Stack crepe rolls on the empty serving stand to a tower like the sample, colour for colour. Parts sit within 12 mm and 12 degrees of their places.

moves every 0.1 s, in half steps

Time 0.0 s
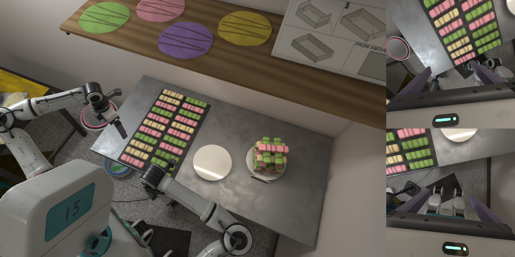C559 R465739314500600500573500432128e526689273 L402738395500600500573500432128e335666362

L500500500500500500460
R511490496e506484487 L500500500500502500460
R528472489e514456464 L500500500500506500460
R543456483e520440445 L500500500500514500500
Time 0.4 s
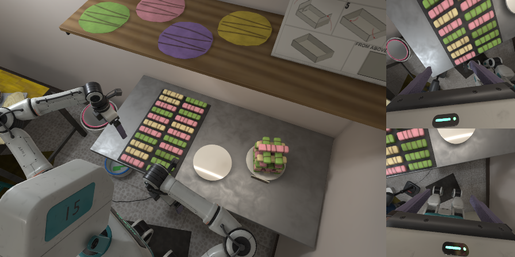C559 R467737313500600500573500432128e527685269 L402738395500600500571500430125e335666362

R553446482e520448441 L500500500500522500460
R557440480e517452438 L500500500500530500460
R560440479e512456437 L500500500500538500460
R560440479e508456437 L500500500500544500460
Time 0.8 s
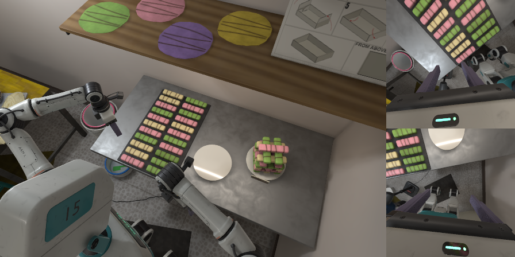C559 R480724308500600500573500432128e531674255 L402738395500600500554500416069e335668363

R558440478e501454437 L500500500500546500467
R558440478e498456439 L500500500500546500500
R560442479e495460442 L500500500500544500500
R560442479e490460446 L500500500500544500500
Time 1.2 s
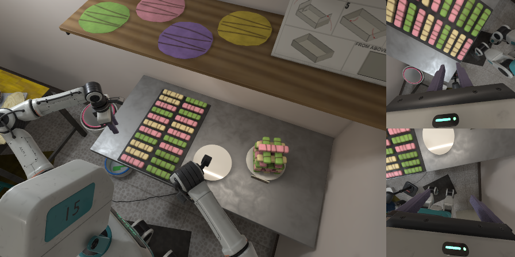C559 R495709303500600500573500432128e531664241 L402738395500600500517500402036e334670364

R560440479e488464451 L500500500500544500500
R557442480e483466457 L500500500500540500500
R553446482e479466463 L500500500500534500500
R545454483e480470469 L500500500500524500500
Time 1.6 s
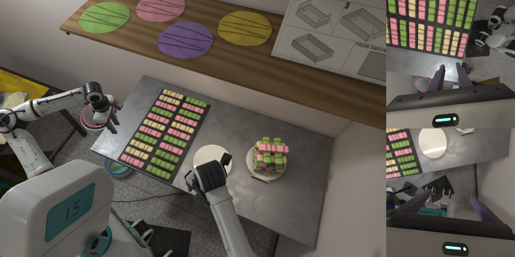C559 R506698299500600500573500432128e527657232 L402738395500600500491500400036e334672365

R535466486e482474477 L500500500500514500500
R523480493e489482487 L500500500500506500500
R508492499e494492496
hold
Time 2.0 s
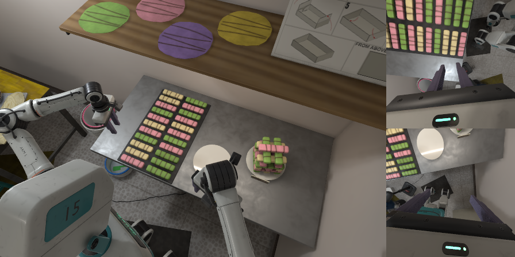C559 R511693297500600500573500432128e525653228 L402738395500600500484500401036e334672365

R498500501500500500500 L500500500500500500500
R500500500
B504500494
B513500479
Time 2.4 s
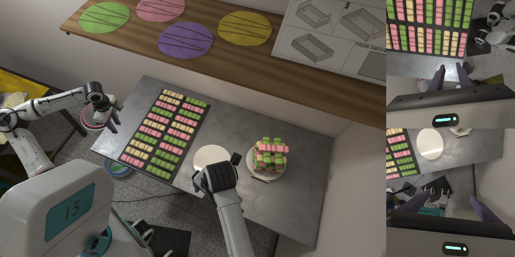C559 R512693296500600500572500431128e525653228 L405738396500600500483500402036e335672366

B523499462
L505502502 B530499451
R504502498 B530499451
B523499462
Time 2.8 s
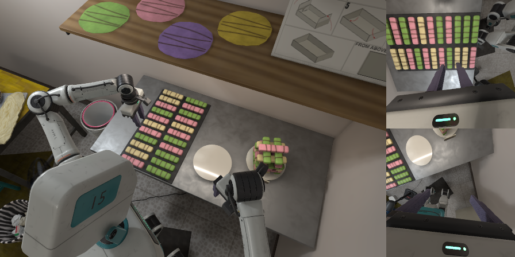C559 R526693291500600500561500421128e529653221 L434738405500600500469499405036e358672383

B511499480
hold
R496498500 L495500499
hold
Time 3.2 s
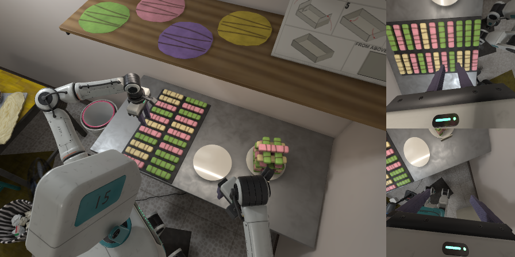C559 R527693289500600500560500420128e529653219 L437738405500600500467500405036e365672387

hold
hold
L500498500
hold
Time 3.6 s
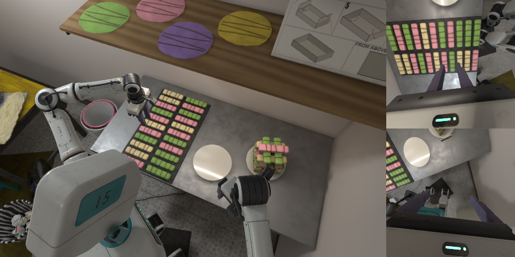C559 R527693289500600500560500420128e529653219 L437738405500600500467500405036e365672387

hold
hold
L498500501
L495500508499498498500
L491502517501494497500
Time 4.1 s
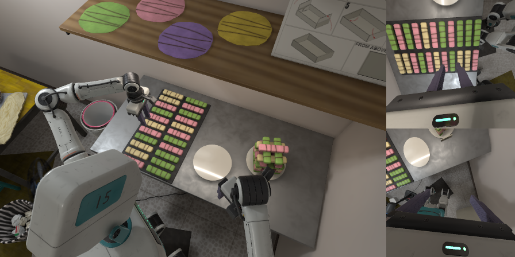C559 R528693289500600500560500420128e529653219 L437738406501600499468500405036e364673387

L485504525501492495500
L480508533500488493500e475526497
L477514540498486492500e476532498
L475518543498486492500e474542499
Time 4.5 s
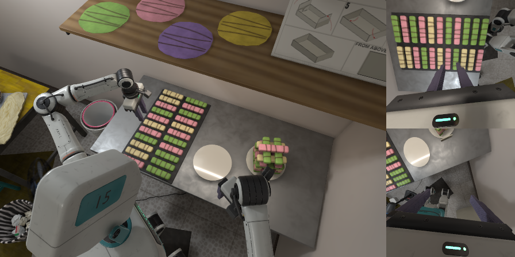C559 R528693289500600500560500420128e529653219 L432740414507600499477501403036e359679387

L471528545498484492500e475554501
L473536544495484491500e478560502
L480546540493486492500e487568506
L489556537493488492500e496576509
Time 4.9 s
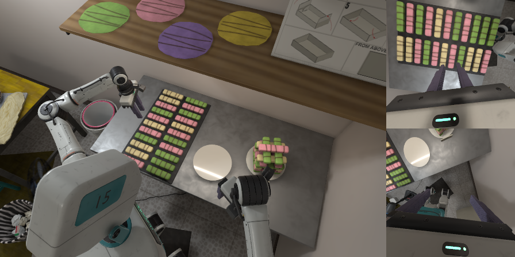C559 R527693289500600500560500420128e529653219 L427749423514599495489497401036e355693387

L501564529491490494500e504580511
L515566521492494495500e524580516
L529570513492500498500e536574518
L548566506493504500500e549568519
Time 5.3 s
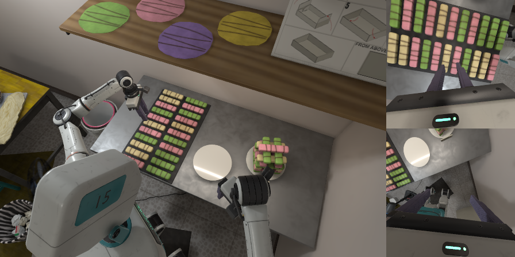C559 R527693289500600500560500420128e529653219 L432764427518598489491490401036e359710390

L561562500496508500500e562562521
L571554497497512502500e571552520
L577542493499514503500e578538521
L582530493503518505500e583528518
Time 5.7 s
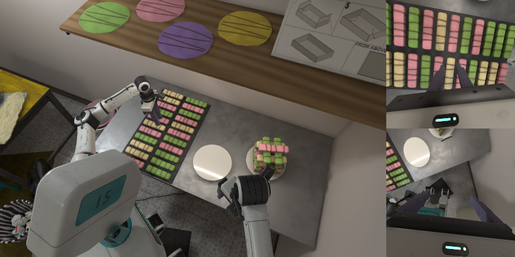C559 R527693289500600500560500420128e529653219 L448775426514598485481487403036e375722395

L582518493507518508500e584516515
L579508492510518508500e580504512
L571498494511518507500e573496509
L566490497513516506500e567490506
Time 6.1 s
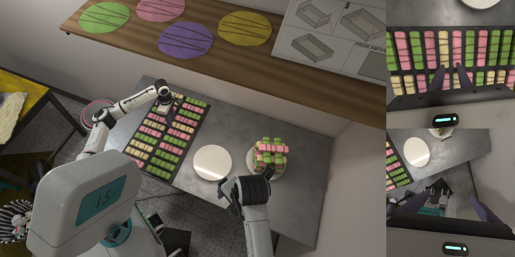C559 R528693289500600500560500420128e529653219 L465776425506599490468492405036e393724398

L557488498513514506500e561486505
L547486500511512507500e550484502
L536486502510510505500e540486501
L526488501509506504500e528490500
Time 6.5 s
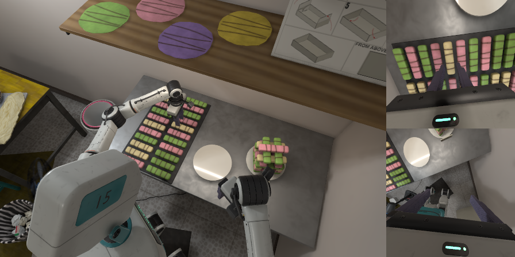C559 R528693289500600500560500420128e529653219 L475773425500600498460499408036e405721399

L516492500505504501500
L507496500
L501500502
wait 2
L502502499
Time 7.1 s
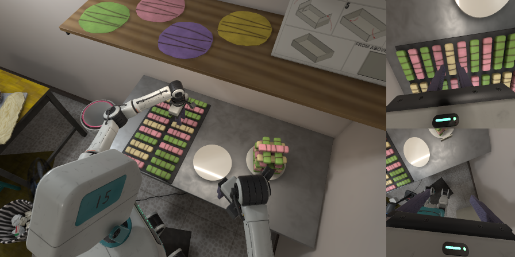C559 R527693289500600500560500420128e529653219 L476773425500600500459500409036e407720399

L502514499
L501526497
L501530497500502500500
L502526499
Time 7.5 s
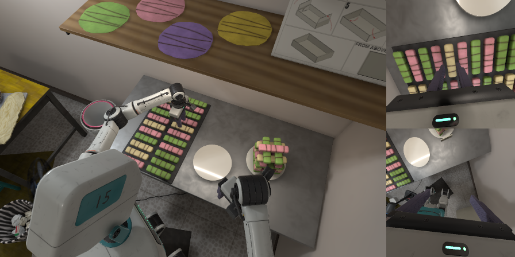C559 R528693289500600500560500420128e529653219 L477777425500600500459500409036e407722398

L502524499
L500520500
L500510500
hold
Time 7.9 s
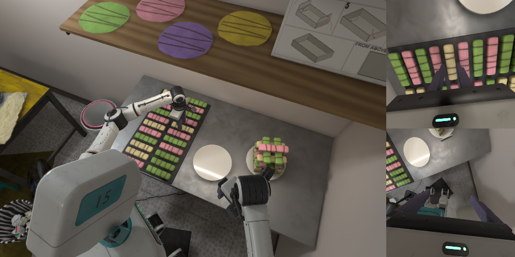C559 R528693289500600500560500420128e529653219 L477781425500600500459500409036e407723398

L500500500
hold
L500502500
L501516497
L502532496
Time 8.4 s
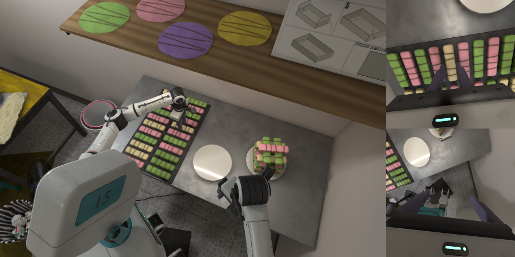C559 R527693289500600500560500420128e529653219 L477783425500600500459500409036e407724398

L502534496
L502526499500502500495
L500520500
L500514500
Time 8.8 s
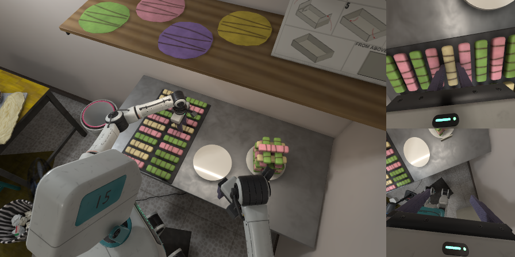C559 R527693289500600500560500420128e529653219 L477789424500600500458500409036e407726397

hold
L500502500
hold
hold
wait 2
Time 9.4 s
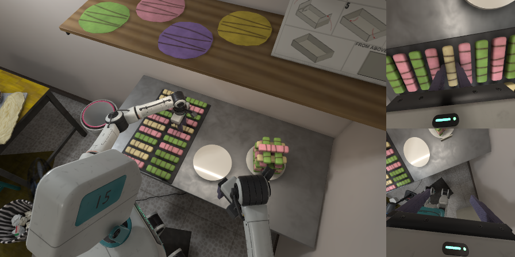C559 R527693289500600500560500420128e529653219 L477790424500600500458500409032e407727397

L500476500
L502452496500496500500
L520446476502484499500
L537458452500468500500
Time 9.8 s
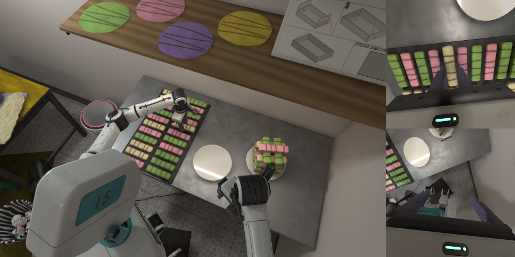C559 R527693289500600500560500420128e529653219 L480781420500600500466500406032e408724397

L547474439500456500500
L551488434500448500500e543504490
L552496431498444501500
L554498430498444501500
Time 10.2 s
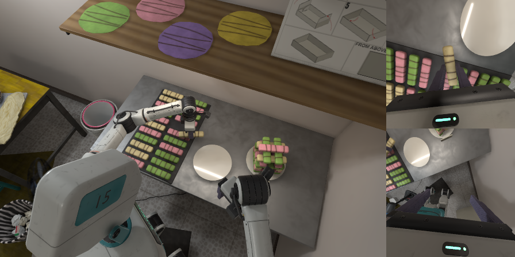C559 R527693289500600500560500420128e529653219 L490778408500600500500500400032e417726395

L554500430500444500500
L551500430500444500500
L552498431500444500500
L554498430500444500500e550494479
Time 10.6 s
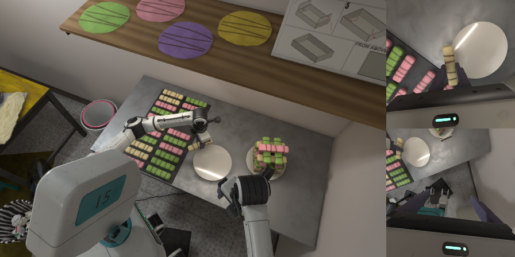C559 R527693289500600500560500420128e529653219 L503778390499600501546501411032e429729390

L554500430499444498500e550488479
L551500434499442498500
L547502439499442498500
L541504447500446500500
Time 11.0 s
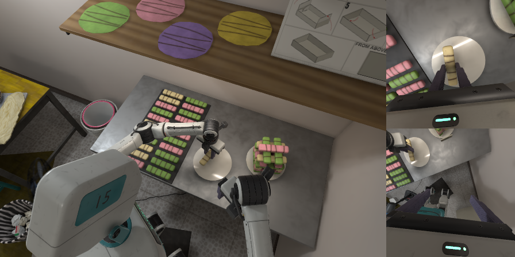C559 R528693289500600500560500420128e529653219 L514778376500600500579500439032e440728383

L528506462500452500500
L518508475499462498500
L509512488499478498500
L502516496
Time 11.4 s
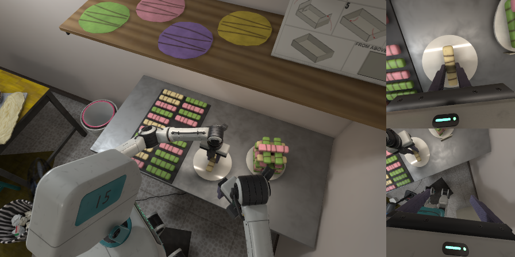C559 R527693289500600500560500420128e529653219 L518781371500600500591500459032e445730379

L500512500
hold
hold
hold
L497510502
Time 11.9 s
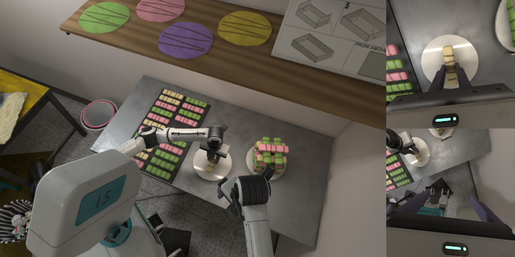C559 R528693289500600500560500420128e529653219 L518782371500600500591500459032e444731379

L494520501
L496518500
L500508500501500502504
L500506500
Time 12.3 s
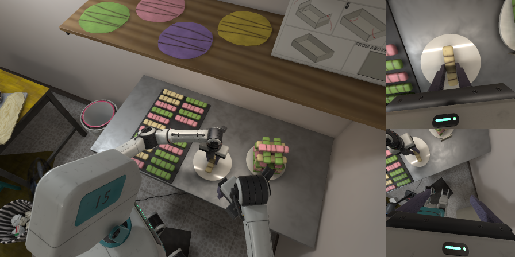C559 R527693289500600500560500420128e529653219 L517785372500600500591501459032e444732379

hold
hold
L500494500
L500474500
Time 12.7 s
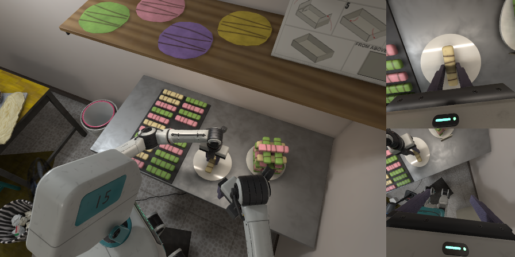C559 R528693289500600500560500420128e529653219 L517784372499600500591501459036e444732378

L497456502e500478512
L483454510e486468527
L466464521500502500500e468464540
L453478531500516500500e452468545
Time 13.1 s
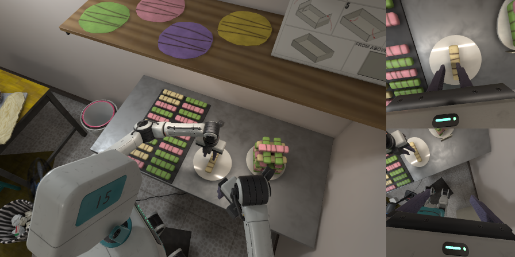C559 R528693289500600500560500420128e529653219 L512775375500600501590500457036e441726384

L445490533498532501500
L445496533498544501500
L445500533498552501500
L446502535500554500500
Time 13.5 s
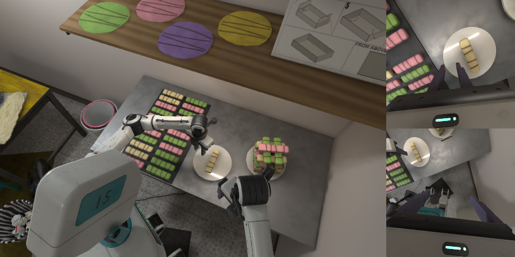C559 R528693289500600500560500420128e529653219 L501775381500600500574500432036e428724392

L446502535500554500500
L445502533499556503500
L445504533499556503500
L445504536500556500500
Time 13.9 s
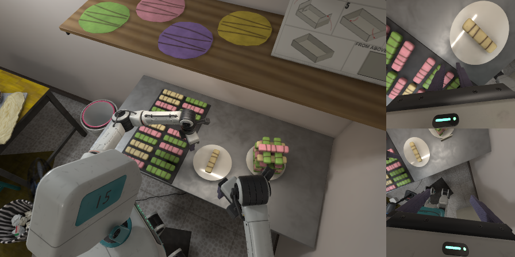C559 R528693289500600500560500420128e529653219 L487775390500600500534500406036e416723396

L445502536500556500500
L446502535500556500500
L445504533501556502500
L447506532501554502500e444480508
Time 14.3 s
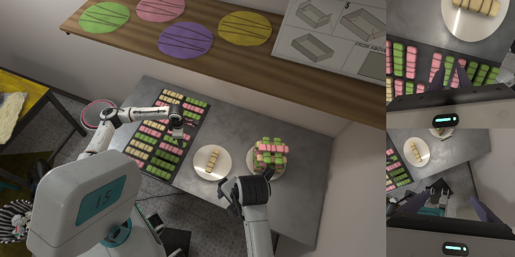C559 R528693289500600500560500420128e529653219 L476776397500600500497500400036e402721399

L451508532500554500500e449482505
L462508526500548500500
L474510516500538500500
L488514507500522500500
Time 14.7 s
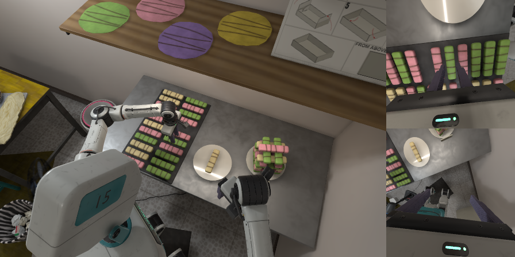C559 R527693289500600500560500420128e529653219 L468778402501600500460500408036e393719399

L497518502
L498512501
hold
hold
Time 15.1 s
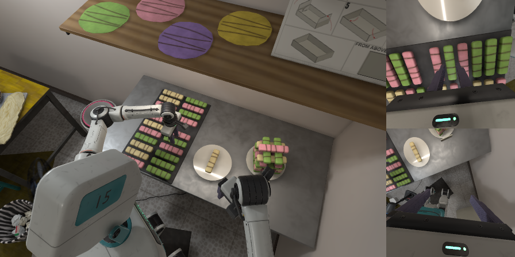C559 R528693289500600500560500420128e529653219 L467780402500600500459500409036e392719399

L499518503
L498538504500502500500
L497542502
L498534501500500500496
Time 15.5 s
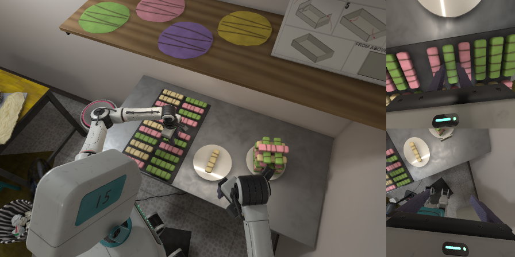C559 R528693289500600500560500420128e529653219 L467787403500600500458500409036e392721399

L500524500
L502516499
hold
L500502500
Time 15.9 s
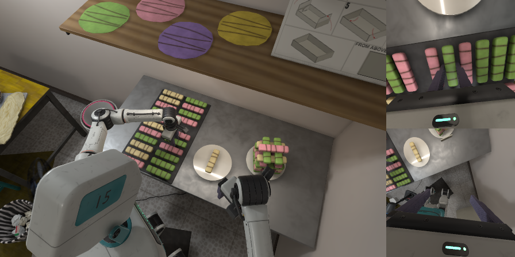C559 R527693289500600500560500420128e529653219 L467790403500600500459500409033e392723398

hold
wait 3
L500476500
L503450498501498502500
L524438486500484500500
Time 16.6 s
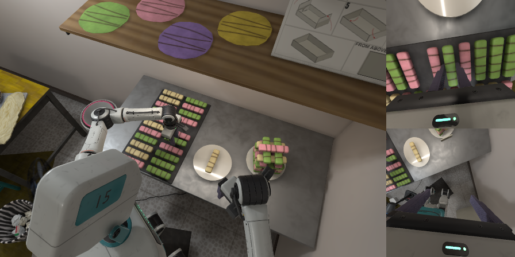C559 R527693289500600500560500420128e529653219 L467785403500600501459500409032e392721399

L546442472500468500500
L568458461500456500500
L579478452500448500500
L584492449500444500500
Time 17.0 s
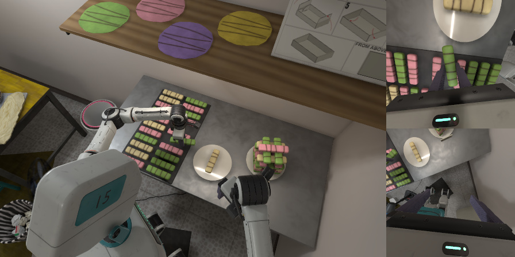C559 R528693289500600500560500420128e529653219 L481776394500600500490500401032e407722398

L584498449500444500500e589504481
L584500449500444500500
L584500449500444500500
L584502449499444498500
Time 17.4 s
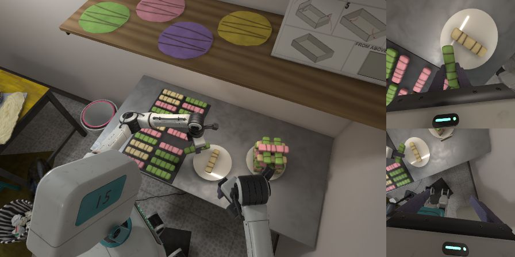C559 R528693289500600500560500420128e529653219 L499776383499600500532500405032e427723393

L584502449501444497500
L582502450502444499500
L580502451502444499500
L570502458501444497500
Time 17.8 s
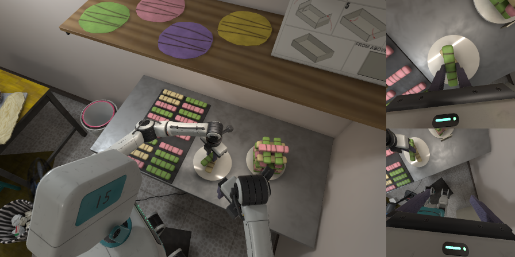C559 R528693289500600500560500420128e529653219 L518776372499600500569501428032e445723381

L558504465501446497500
L542506477499452498500
L528510485499462498500
L513514494502480499500
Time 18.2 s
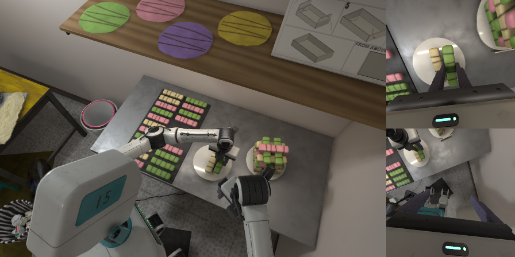C559 R528693289500600500560500420128e529653219 L528778366499600500590500457032e454723373

L503516498502494499500
L500510500
L500504500
hold
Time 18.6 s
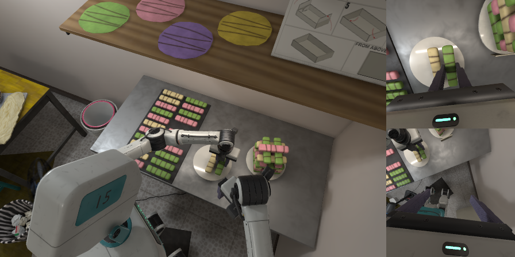C559 R527693289500600500560500420128e529653219 L528780366500600500592500460032e454724373

hold
L500516500e497502502
L500532500e496508500
L498530501
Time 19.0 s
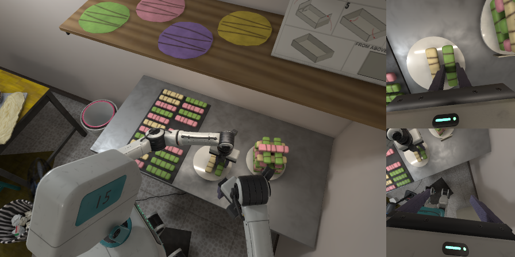C559 R528693289500600500560500420128e529653219 L528785366500600500591500460032e454725373

L499516498500500500504
hold
L500500500
hold
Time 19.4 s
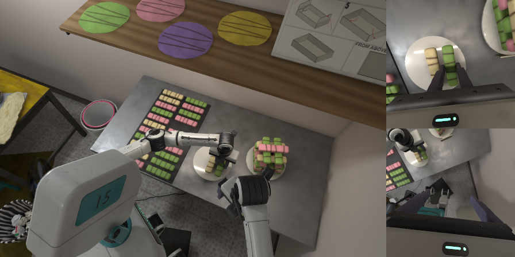C559 R528693289500600500560500420128e529653219 L528786366500600501591500460036e454725372

L500496500
L500476500
L496454500500504500500
L467450508500516500500
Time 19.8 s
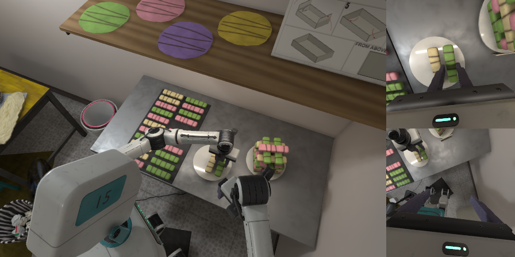C559 R528693289500600500560500420128e529653219 L527779366500600501590500457036e454723373

L434462514498530501500
L414480520498544501500e430504561
L406494519498552501500e418492566
L404500519499556503500e414492559
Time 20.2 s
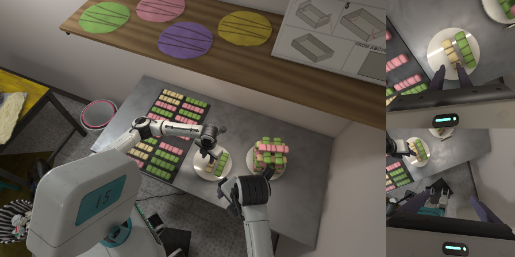C559 R528693289500600500560500420128e529653219 L508775370501600500571500429036e439723386

L404502519499556503500e414498547
L404506519499556503500
L405506520498556501500
L404506519498558501500
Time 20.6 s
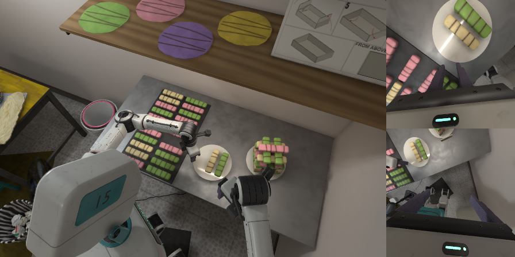C559 R528693289500600500560500420128e529653219 L487776375501600500535500406036e419723395

L404504519499558503500
L405506520499556503500
L409506520499554503500
L419506516499554503500
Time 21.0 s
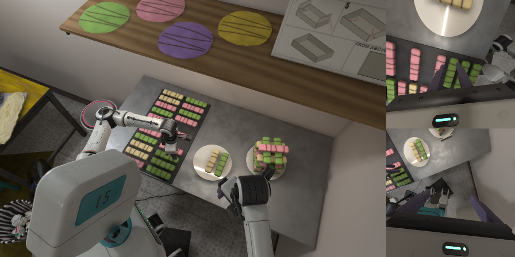C559 R527693289500600500560500420128e529653219 L467777379500600500492500400036e398721399

L434506514500554500500
L452508510500548500500
L468510505499538503500
L485516502499522503500
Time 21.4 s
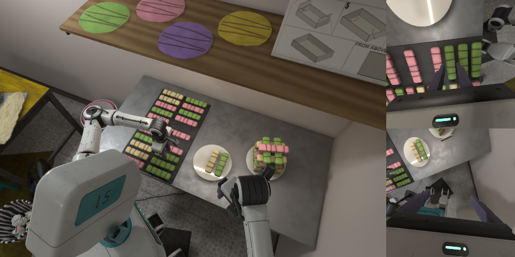C559 R527693289500600500560500420128e529653219 L457779380500600500460500408036e385718399

L497518502
hold
L500504500
hold
